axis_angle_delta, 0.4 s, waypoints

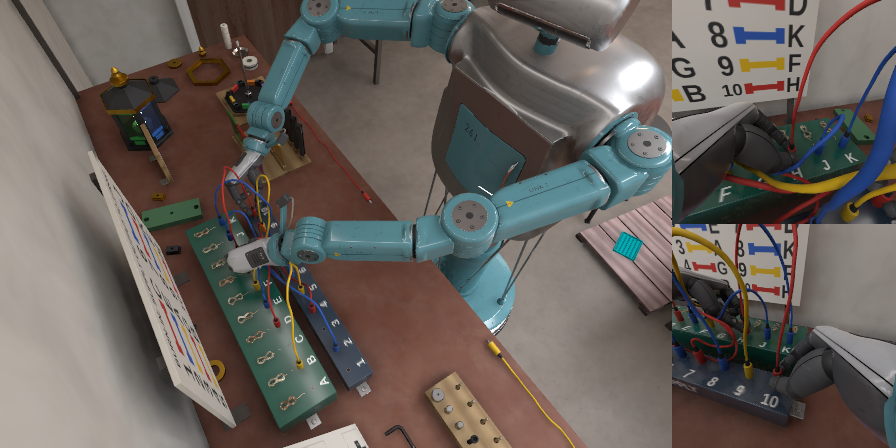R 621 -226 59, 9 62 -78, 100 -6 7, 0, tips 16 36 124, 16 56 126, 7 45 63. L 700 -117 87, 5 -66 -75, -100 -5 -2, 0, tips 17 -36 124, 16 -57 125, 7 -44 63. Base. Camera 753 401 890, -28 -48 -83, -85 52 -2

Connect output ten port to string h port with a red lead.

right position: -0.1 -0.1 -1.5; rotation: -0.52 0.84 0.17 0.8; gripper: 0.1; thumb: 0.0 2.3 -0.9; index: 0.4 -2.5 -1.2; middle: 0.0 0.0 0.0
left position: -0.1 0.0 -1.5; rotation: 0.52 0.84 -0.18 0.8; thumb: 0.1 -2.5 -1.0; index: 0.5 2.4 -1.1; middle: 0.0 0.0 0.0
base: 0.0 0.0 0.0
